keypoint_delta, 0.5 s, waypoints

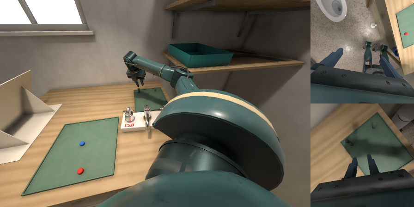R -111 343 675, 10 91 40, 97 -1 -24, 30. L -380 142 -194, 0 100 0, 49 0 87, 110. Base. Head -61 38. Camera 1305, 0 61 79, 100 0 0

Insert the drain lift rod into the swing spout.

R496534575449479514449480557 L500500500
